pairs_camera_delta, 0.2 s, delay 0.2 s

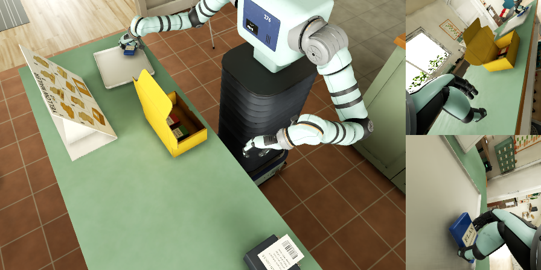R -371 -446 1429, 3 21 98, -100 -5 4, 47, tips 13 10 105, 17 69 105, 3 70 105. L 169 60 918, -20 55 81, 98 12 16, 31, tips 13 -17 104, 18 -61 106, 3 -61 105. Base. Camera 1775, -1 -56 -83

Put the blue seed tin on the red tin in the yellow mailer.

R: position x=+0 y=-32 z=-48 rotation rx=+0.0 ry=+0.1 rz=-0.1 grip=-15 thumb thumb_x=+1 thumb_y=+17 thumb_z=-2 index index_x=+0 index_y=-12 index_z=-1 middle middle_x=+0 middle_y=-8 middle_z=-1 | L: position x=+0 y=+0 z=+0 grip=+1 thumb thumb_x=+0 thumb_y=+0 thumb_z=+0 index index_x=+0 index_y=+0 index_z=+0 middle middle_x=+0 middle_y=-1 middle_z=+0
